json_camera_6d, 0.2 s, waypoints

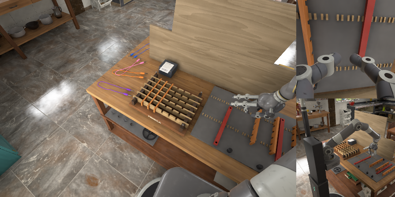R 600 84 843, -16 50 85, -83 -54 16, 15, tips 0 -20 175, 30 125 157, 0 18 178, -30 124 157. Base. Camera 872, 0 -59 -81
{"arm": {"position": [0.600, 0.084, 0.843], "rotation": [-0.542, 0.677, -0.498, -0.825, -0.540, 0.165], "gripper": 0.015, "thumb": [0.000, -0.020, 0.175], "index": [0.030, 0.125, 0.157], "middle": [0.000, 0.018, 0.178], "ring": [-0.030, 0.124, 0.157]}, "base": [0.000, 0.000, 0.000]}

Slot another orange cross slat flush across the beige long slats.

{"arm": {"position": [0.677, 0.123, 0.849], "rotation": [-0.542, 0.680, -0.493, -0.830, -0.526, 0.186], "gripper": 0.014, "thumb": [0.000, -0.020, 0.175], "index": [0.030, 0.124, 0.158], "middle": [0.000, 0.018, 0.178], "ring": [-0.030, 0.125, 0.157]}, "base": [0.001, 0.000, 0.001]}
